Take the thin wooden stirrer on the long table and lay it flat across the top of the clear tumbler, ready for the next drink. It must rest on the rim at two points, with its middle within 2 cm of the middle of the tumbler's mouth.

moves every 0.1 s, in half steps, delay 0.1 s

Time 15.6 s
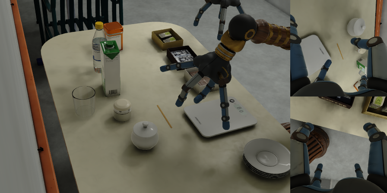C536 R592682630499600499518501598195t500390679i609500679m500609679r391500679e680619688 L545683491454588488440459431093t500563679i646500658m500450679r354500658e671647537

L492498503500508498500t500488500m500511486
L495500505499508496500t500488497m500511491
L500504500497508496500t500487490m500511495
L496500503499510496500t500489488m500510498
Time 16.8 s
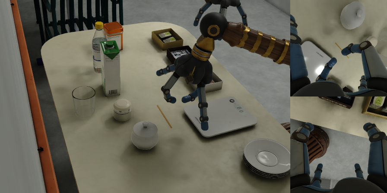C536 R592682630499600499518501598195t500390679i609500679m500609679r391500679e680619688 L535688493473596494414474456027t500525663i646500658m500478663r354500658e656635480

L481536505506512471500t500499500i500500499m500501500r500500499e408438455
L486538502506506475500t500497499i499500501m500503498r501500501e414442468
L490534501505502481500t500499501i501500499m500497501r499500499e437456483
L496526501504500489500i504500496m500498501r496500496e461476496
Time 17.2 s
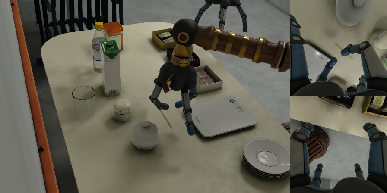C536 R592682630499600499518501598195t500390679i609500679m500609679r391500679e681619688 L531696495495600498406495465023t500522662i643500660m500480662r357500660e636623471

L502512502i503500497r497500497
Li503500497r497500497
L504498499
hold
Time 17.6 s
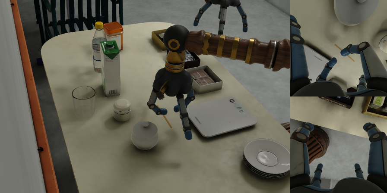C536 R592682630499600499518501598195t500390679i609500679m500609679r391500679e681619688 L531700495500600500406500465024t500522663i644500660m500479663r356500660e632620470

L502502502
L502514502
L502526500
L502536500
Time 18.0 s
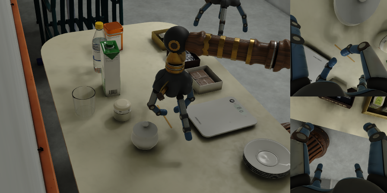C536 R592682630499600499518501598195t500390679i609500679m500609679r391500679e681619688 L530701495500600500406500465024t500522663i644500660m500479663r356500660e632620470

L502538500498500500500
L502534502
L502528502
L504524499e490492498
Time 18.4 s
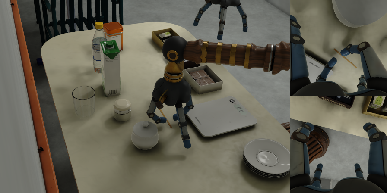C536 R592682630499600499518501598195t500390679i609500679m500609679r391500679e681619688 L530710495501600500406500465024t500522663i644500660m500479663r356500660e631621472

L504516499e489488494
L502506500e491492497
L504506501
Lm500499502
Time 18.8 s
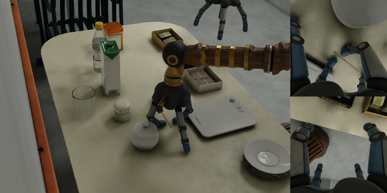C536 R592682630498600499518501598195t500390679i609500679m500609679r391500679e681619688 L530713494500600499406500465022t500521662i644500660m500479662r356500660e630619471

Lt500501502
Lt500498502i502500498m500502502r498500498
Lt500497501m500503501
Lt500496501m500503501
Lt500497501i503500497m500503501r497500497
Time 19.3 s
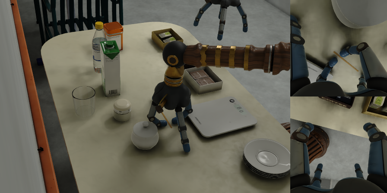C536 R592682630499600499518501598195t500390679i609500679m500609679r391500679e680619688 L530713494500600500406500465016t500518661i643500661m500482661r357500661e630619471

Lt500497502m500503502
Lt500497502m500503502
Lt500497502m500503502
Lt500497501m500503501
